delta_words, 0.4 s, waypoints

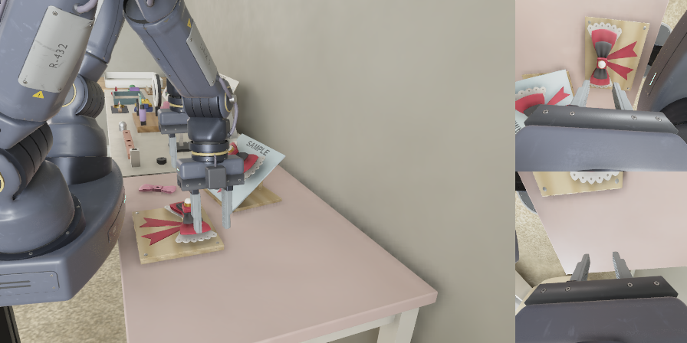R -67 334 594, 5 99 -13, 93 0 37, 42. L -153 294 810, 1 100 0, -93 1 -37, 42. Base. Camera 467, 2 36 93, 100 -5 0

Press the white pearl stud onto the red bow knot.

R right 0 tipaway 0 L left 18 up 10 away 46 tipaway 0 B500500500
